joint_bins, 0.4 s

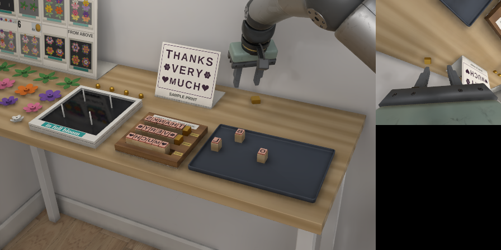R joints 6 52 -42 80 41 44 -5, 615 -366 84, 23 -23 -95, 78 62 4, 44. Torso joints 471. Base. Camera 205 720 705, 40 -74 -55, -89 -45 -4

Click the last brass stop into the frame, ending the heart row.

143 153 123 99 125 149 155 102 128 128 128 128
